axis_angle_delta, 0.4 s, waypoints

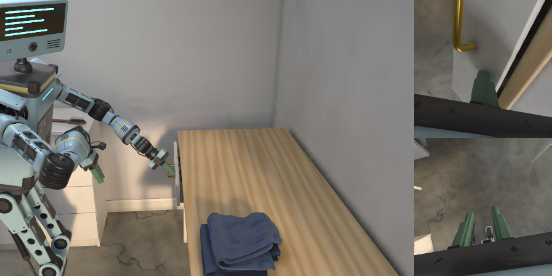R 331 -169 946, 40 -2 -92, 0 -100 2, 30. L 638 216 769, 72 -22 -65, 67 0 74, 0. Base. Camera 604 -1739 1772, 10 92 -38, 99 -10 1

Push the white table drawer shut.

right position: 0.0 0.0 0.0; rotation: 0.24 0.97 0.06 0.1
left position: 1.0 0.1 0.1; rotation: 0.24 -0.96 0.17 0.4; gripper: 0.0
base: 0.0 0.0 0.0
